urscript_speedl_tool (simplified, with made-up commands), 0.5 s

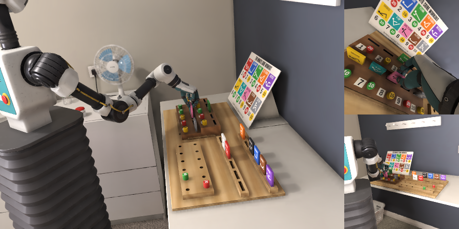R 25 569 1422, 4 100 0, 100 -4 7, 3, tips 15 37 124, 24 55 126, 7 55 126, -10 43 56, -22 41 51. Base. Camera 1574, -5 39 92, 99 12 0

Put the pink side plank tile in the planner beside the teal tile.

speedl(in_tool([0.000, 0.000, 0.025, -0.01, 0.01, 0.00]), a=5)
rq_move(255)
set_thumb([0.000, 0.000, 0.000])
set_index([0.000, 0.000, 0.000])
set_middle([0.000, 0.000, 0.000])
set_ring([0.000, 0.000, 0.000])
set_little([0.000, 0.000, 0.000])
set_base([0.000, 0.000, 0.000])
